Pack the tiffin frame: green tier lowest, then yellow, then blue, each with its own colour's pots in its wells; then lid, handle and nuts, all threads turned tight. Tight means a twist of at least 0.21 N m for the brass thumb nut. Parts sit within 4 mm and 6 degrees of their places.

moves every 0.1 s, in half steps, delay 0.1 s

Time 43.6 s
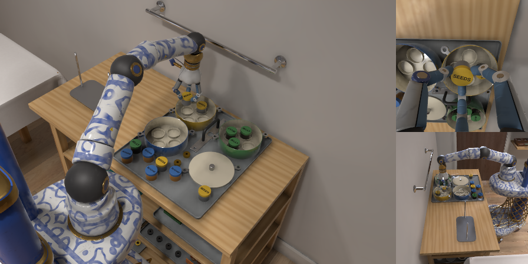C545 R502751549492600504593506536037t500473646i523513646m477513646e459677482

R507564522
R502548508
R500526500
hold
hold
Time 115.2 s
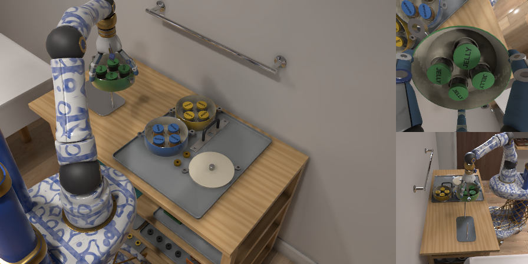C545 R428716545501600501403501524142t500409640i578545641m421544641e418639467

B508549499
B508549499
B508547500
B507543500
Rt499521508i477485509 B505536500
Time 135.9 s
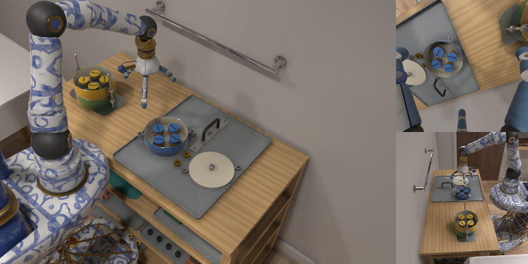C545 R471722520499600501500499600142t500399633i588551634m412551634e413628473

R562566451499478497500
R534602475499478497500
R512622490499482497500e533536558
R502626496
R500610500
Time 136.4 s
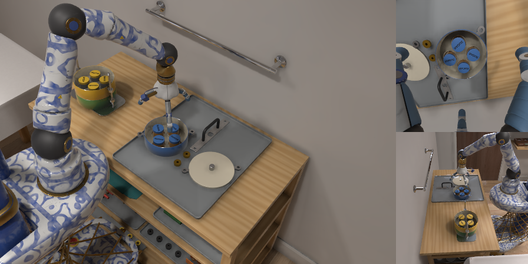C545 R482745511499600500481500598142t500399633i588551634m412551634e423636485

R500578500
R497546501
R497520501
R498506499500500500500
hold
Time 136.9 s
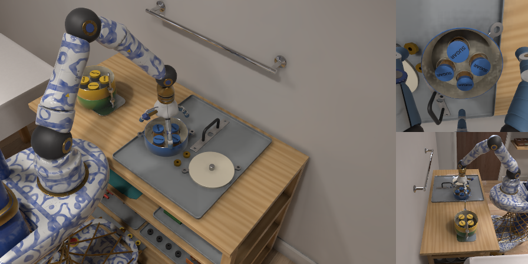C545 R482760511500600500481500598142t500399633i588551634m412551634e428641490

hold
hold
R500506500
R499514502
R499524502
R499530502
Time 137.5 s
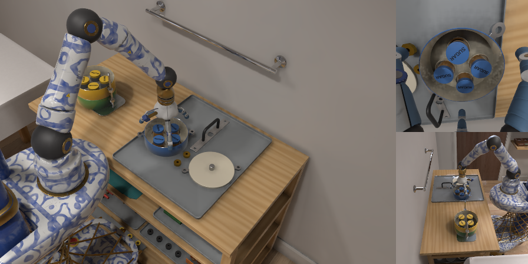C545 R482763511500600500481500598142t500399633i588551634m412551634e429642491

R500526500
R500518500
R500508500
hold
hold
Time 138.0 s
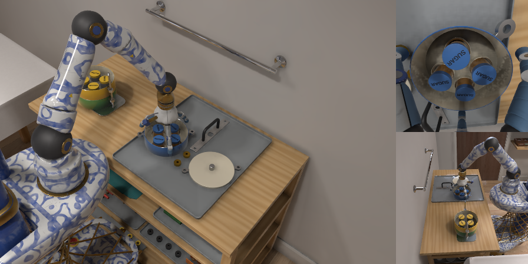C545 R482767511500600500481500598142t500399633i588551634m412551634e431644493

Rt500502502i498499501m503498502
Rt500508506i493496505m508496506
Rt500512509i490494508m511494509
Rt500512508i490494508m510494508
Rt500511507i490494508
Rt500502501i496498502m505497503
Rt500510504i486492506m515491507
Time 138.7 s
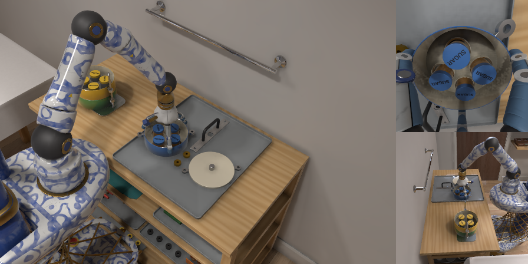C545 R482767511500600500481500598142t500407641i581547641m419547640e431644492

Rt500518506i476485509m526485510
R500500500t500521507i474484509m528483510
R500490500
R500474500
R500444500
R500416500e462466473
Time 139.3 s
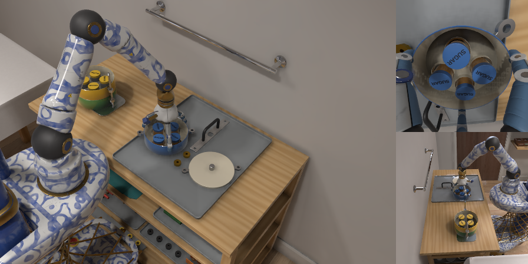C545 R482762511500600500481499598142t500409641i579545641m421545641e429641490

R500390500
R499376502
R492374507500508500500
R480382517500516500500
R456404536497520501500
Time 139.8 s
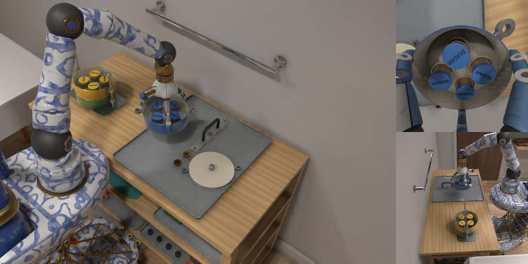C545 R480731513500600501487499599142t500409641i579545641m421545641e417630477

R434428553497522501500
R419454568499524502500e459492492
R410470572501524503500e461498502
R405478577499526502500
R402478579500526500500
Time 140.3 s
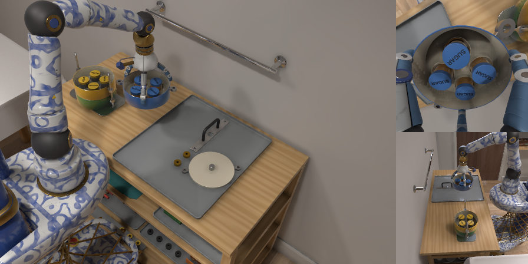C545 R459720530500600499509501600142t500409640i579545641m421545641e407628474

R401478581502526501500
R400478578501526503500
R403478577501526503500
R402478579502526501500e459520535
R402478579500526500500
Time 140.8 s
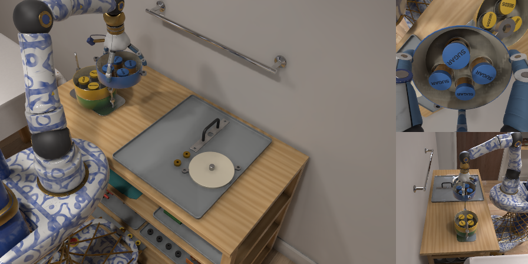C545 R432715551500600499534500594142t500409640i579545641m421545641e397631480

R402478579500524500500
R406480575502524501500
R414486568502522501500
R434508551501518503500t500520507i476486509m526484509
R456528536501512503500
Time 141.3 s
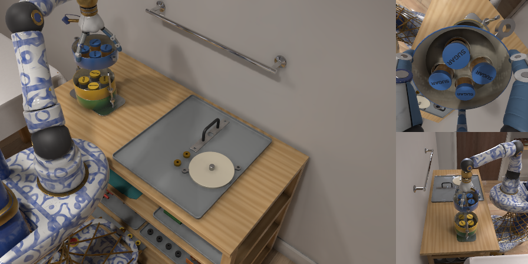C545 R409712569500600499554501584142t500409641i579545641m421545641e388640492

R478532520502506501500
R492526507e488510510
R500514500502500501500
hold
hold
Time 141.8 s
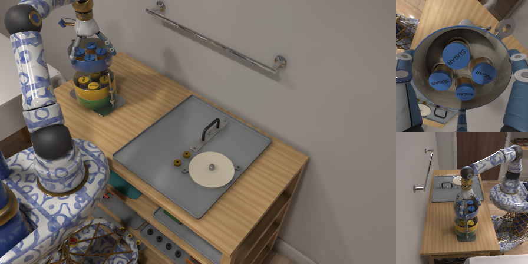C545 R406719572500600499556501583142t500409641i579545641m421545641e385643494

hold
hold
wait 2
R498508499
R495522497
R494536499
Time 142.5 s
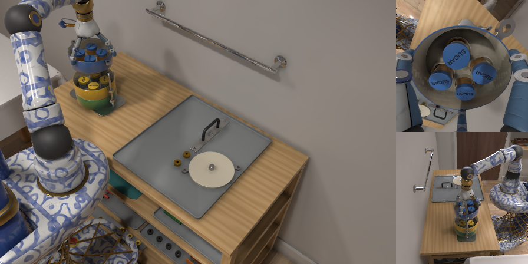C545 R405721572500600499556501583142t500409641i579545641m421545641e385643495

R496542498
R498538499
R499530497
R501522498t499521508i477486509m525484509
R500516500
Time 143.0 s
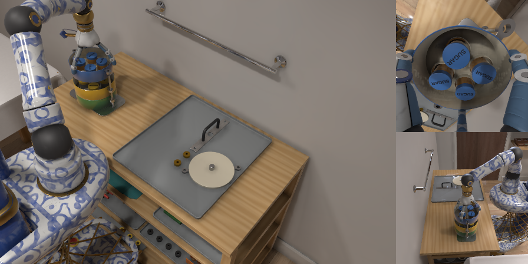C545 R405732571500600499556501583142t500409641i579545641m421545641e384645497

R500512500
R501512498
R501506498
hold
hold
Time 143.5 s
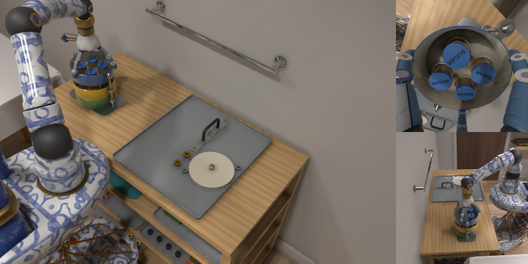C545 R405735571500600499556501583142t500409641i579545641m421545641e384646497

R500510500
R500526500
R500528500
R501518498
hold
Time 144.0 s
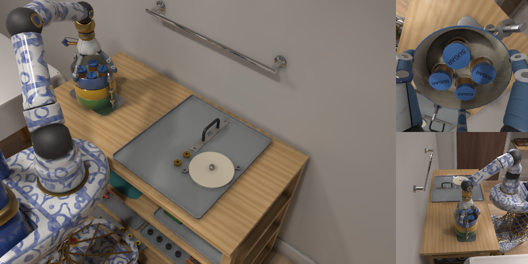C545 R405740571500600499556501583142t500409641i579545641m421545641e383647499

R501502498
hold
hold
R500496500500500500500
hold
hold
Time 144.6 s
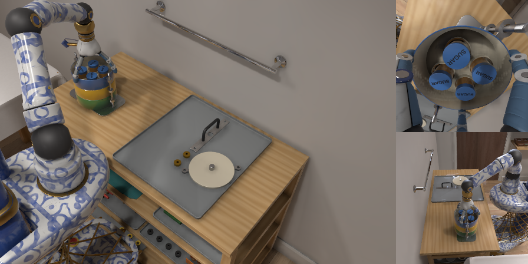C545 R405740571501600499556500583142t500409641i579545641m421545641e383647499

hold
R500500500t499518507i481489508m521486509
Rt500507503i492495504m508494504
Rt500499500i501500500m500501500
Rt500499499i501500499m499500499
Rt500499499i501501499m499501499
Rt500499499i501501499m499501499
Rt500495496i503502497m497502497
Rt500493495i506503496m495503496
Ri504502496
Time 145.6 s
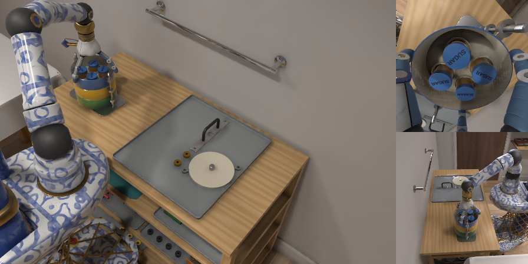C545 R405740571501600500556500583142t500404637i582548638m417548638e383647499

Rt500497498i503501498
hold
R501488498
R501474498499500502500
R501464498
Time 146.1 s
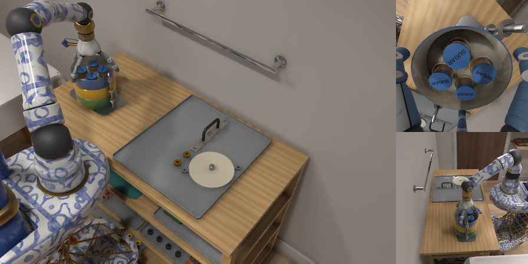C545 R405739571500600499556500583142t500400634i586550635m414550635e384647498

R500462500
R499474502
R500490500
hold
hold
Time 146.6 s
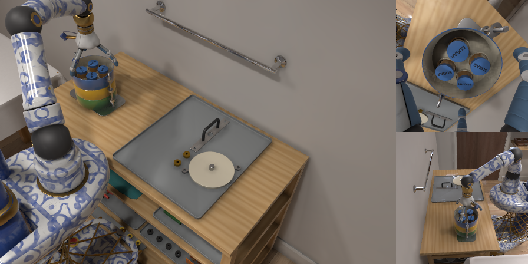C545 R405732571500600499556501583142t500400634i586550635m414550635e384645497

R501484498t500504503i496498503m504498503
R506464497t500510507i491495507m509495507
R524444481500494500500t500512508i490494508m510494508
R546438463500488500500t500510507i490495507m509494507
R572460441500478500500t500509506i491495506m509495506
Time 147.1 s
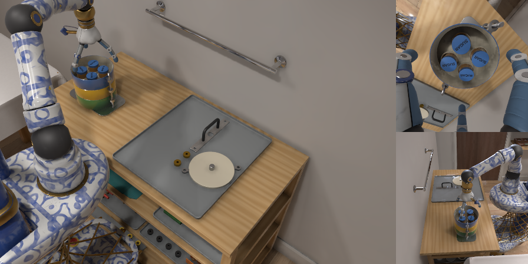C545 R410722567500600500552500585142t500411642i577544642m423545642e388640492

R591490426498470499500t500508504i491495504m509495504e535462455
R602506418498466499500t500508503i492495503m509495503e538468459
R603510416498466499500t500507501i492495501m508495501
R606512416498466499500t500505500i489494500m510494500
R606512416498466499500t500505500i489494500m511494500
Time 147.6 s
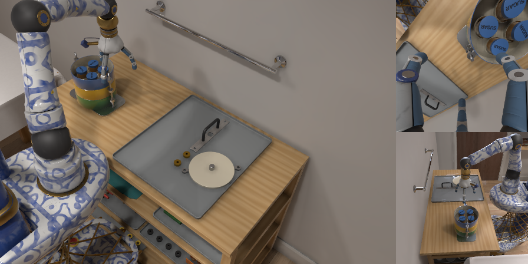C545 R436722547500600500524500597133t500423647i563536647m436537647e399631480

R603512416499466497500t500508500i489494500m511494500
R603512416499466497500t500510500i489494500m511494500
R606512416498466499500t500509500i489494500m511494500
R605512417498466499500t500508500i489494500m511494500e535500494
R603514416499466497500t500508500i489494500m511494500e534504500
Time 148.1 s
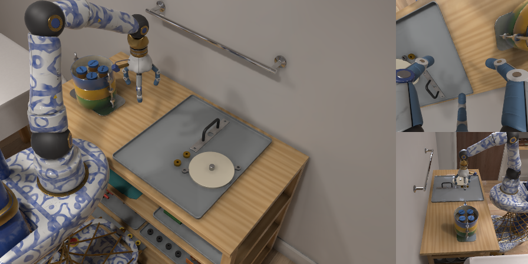C545 R464726524500600500492500600099t500436647i547527646m453527646e410629474

R603514416499466497500t500509500i490494500m510494500
R606512416498464499500t500509500i490494500m510494500
R605512417498464499500t500510500i490494500m510494500
R605512417499466497500t500510500i490494500m510494500
R605512417501466498500t500510500i490494500m510494500
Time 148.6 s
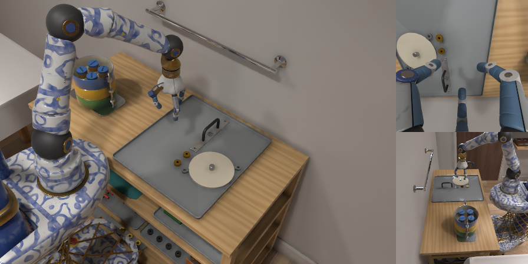C545 R492729502500600500461500592067t500450647i532519647m468519647e424631475

R606512416501466498500t500512500i490494500m510494500e569526507
R605514417499466497500t500512500i496497500m504497500
R601522420499466497500t500512500i496497500m504497500
R595538423499466497500t500513500i497498500m503498500
R574570442499466497500t500502499i497498499m503498499
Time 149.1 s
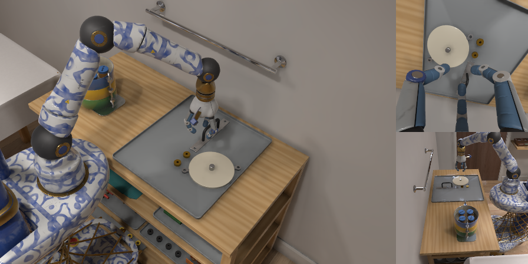C545 R520735481499600500434499575040t500469647i523513647m477513647e446640474

R546600463499468497500t500508497i488493496m512493496
R522614484501478498500t500505500i499500500m501500500e553548510
R508610497t500507499i495497498m505497498
R501586503499498497500t500498501i505503502m495503502
R498556504t500501500i501501501m499500501
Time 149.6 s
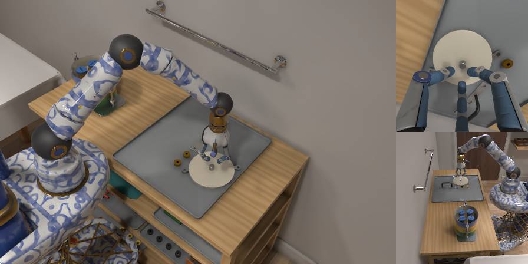C545 R526762475499600500423499563027t500476646i517510645m483510645e460653476

R496526503t500500501i504502502m496502502
hold
hold
Ri501501500
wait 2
R499512502
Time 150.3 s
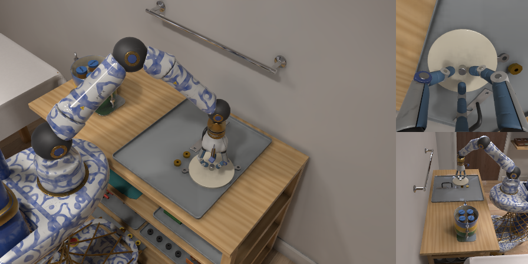C545 R526765476500600500423500563033t500476647i521512647m479512647e461654476

R500522504500498500500
R501528503
R499524502
R500514500
R500506500
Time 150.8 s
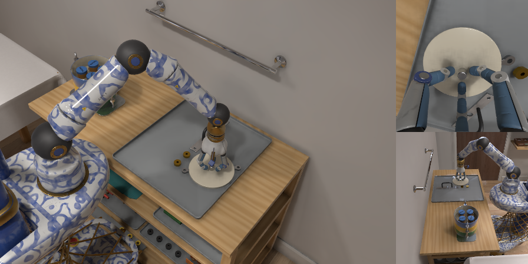C545 R526771476500600500422500563033t500476647i521512647m479512647e463656477

hold
hold
Rt500503500i498499500m503499500
Rt500508500i493496500m508496500
Rt500512500i490494500m511494500
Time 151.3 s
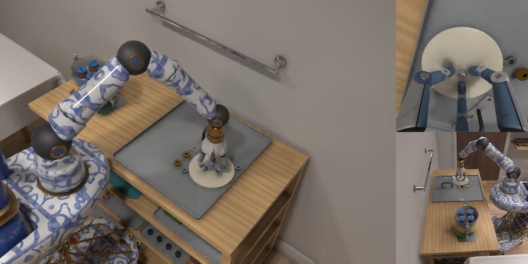C545 R526771476500600500422500563028t500479647i520511647m481511647e463657477

Rt500511500i489494500m510494500
Rt500503499i496498498m504498498
Rt500506495i491494493m509495493
Rt500512492i484490488m516491488
Rt500514492i482489488m518490488
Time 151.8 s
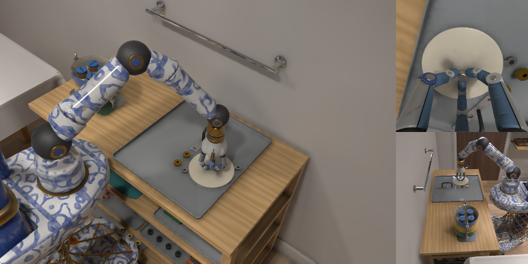C545 R526771476500600500422500563014t500485646i514508646m488507646e463657477

R500496500t500514492
R500484500t500514492m517490489
R500468500i482489489
R500440500
R500412500i482489488e467462494
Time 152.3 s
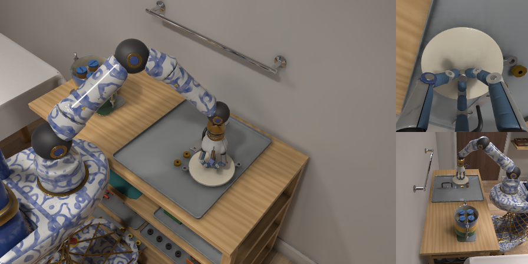C545 R526764476500600500422500563013t500485645i514508646m488507645e460653476

R500388500e459456492
R496376503500502500500e455454487
R481380515500508500500
R461398531499512502500
R439428551501516503500
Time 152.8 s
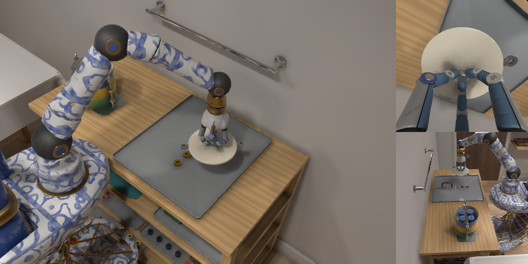C545 R522735480501600500425501566013t500485645i513508645m488507645e447641473

R422456567501518503500
R409474578499518502500
R402484584499518502500e426472506
R396486585501518503500e430476504
R396486585501518503500
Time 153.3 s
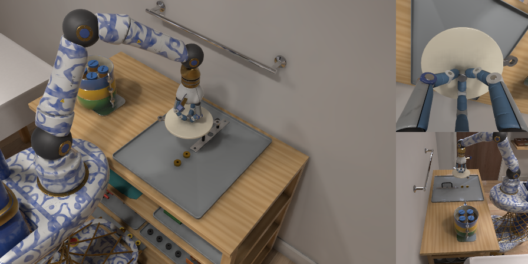C545 R498727500501600500437500578013t500485645i513508645m488507645e427632474

R398486586499518502500
R398486586499518502500
R395486587501518503500
R396486585501520503500
R399486585502520501500
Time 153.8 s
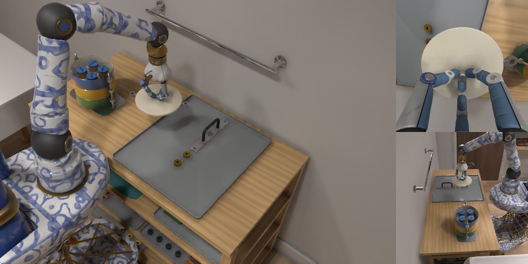C545 R470724522501600500452501588013t500485645i513508645m488507645e414628472

R398486586502518501500e463502514
R398486586501518503500e463506523
R398486586501518503500
R399488585501518503500
R398486582502518501500
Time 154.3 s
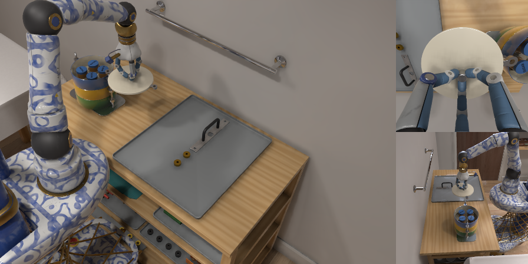C545 R442720545500600500468500595013t500485645i513508645m488507645e405630478

R399486585502518501500
R399486585502518501500
R400488583499518502500e458532550
R406488579501518503500
R422498565502514501500
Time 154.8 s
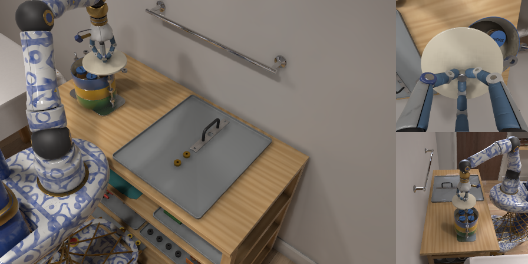C545 R415717567500600499484501599013t500485645i513508645m488507645e395637490

R443508547502510501500
R468518526502506501500
R487522511
R498516504
Ri482488489m517489489
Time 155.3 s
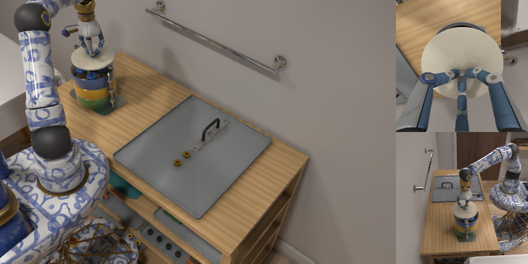C545 R407722574500600500490500599013t500485645i513508645m488507645e392642496

hold
hold
hold
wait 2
R491502491500502500500
R486508484500504500500
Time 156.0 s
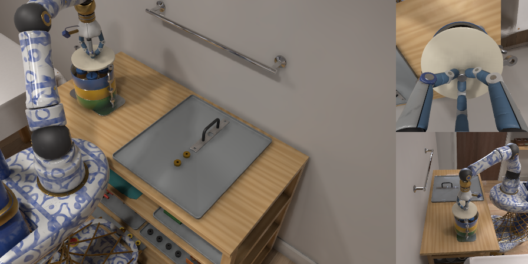C545 R406722573500600500490500600013t500485645i514507645m488507645e391641495

R489514487
R496520495500502500500
R498522499
R498520499
R498518499
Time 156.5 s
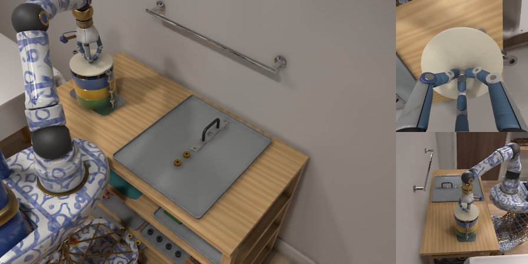C545 R405727571500600500492500600013t500485645i514507645m488507645e390641495

R500516500
hold
hold
R501498498
hold
R500500500t500515492i482488488
